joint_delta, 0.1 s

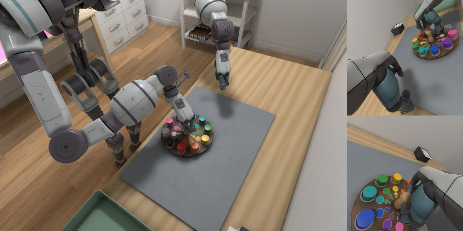R joints 57 25 -69 113 11 -109 94, 593 -8 79, 0 0 -100, 87 -50 0, 15, tips 24 33 134, 26 82 135, 9 55 79. L joints 78 69 -84 109 82 -39 -12, 614 285 117, 0 0 -100, -65 76 0, 28, tips 24 -25 133, 25 -91 135, 9 -55 92. Torso joints 535. Base. Camera 930 -486 846, -42 50 -76, 82 56 -8

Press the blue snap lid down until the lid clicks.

R509521496512525550440501t500499499i500499499m500500500 L500499500500498500502501t500500500i500500500m500500500 B500500500
